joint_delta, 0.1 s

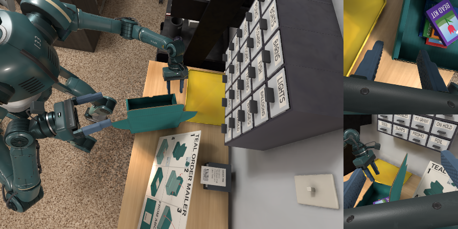R joints 50 37 -19 139 -129 67 7, 440 -86 404, 74 67 -7, 65 -67 36, 110. L joints 60 34 -40 75 -107 87 -34, 605 200 128, 24 -43 -87, -87 -50 0, 50. Torso joints 275. Base. Camera 650 -228 917, -2 36 -93, 94 33 10

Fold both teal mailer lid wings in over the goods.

L504466483464482477497500 B500500500
